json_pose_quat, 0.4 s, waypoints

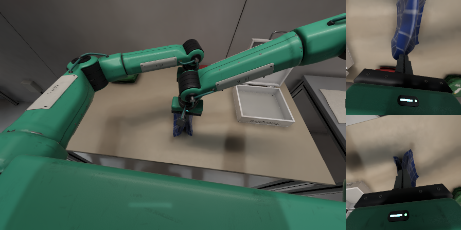R 455 3 982, 12 1 -99, 0 100 1, 2. L 627 3 981, 6 0 -100, 0 100 0, 2. Base. Head 8 55. Camera 128 10 1470, 56 8 -82, 14 -99 0
{"right": {"position": [0.455, 0.003, 0.982], "rotation": [0.060, -0.001, 0.998, 0.007], "gripper": 0.002}, "left": {"position": [0.627, 0.003, 0.981], "rotation": [0.032, -0.001, 0.999, -0.002], "gripper": 0.002}, "base": [0.000, 0.000, 0.000], "head": [0.139, 0.960]}

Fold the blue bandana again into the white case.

{"right": {"position": [0.459, 0.003, 1.034], "rotation": [0.065, -0.001, 0.998, 0.003], "gripper": 0.000}, "left": {"position": [0.631, 0.004, 1.034], "rotation": [0.042, -0.005, 0.999, 0.000], "gripper": 0.001}}
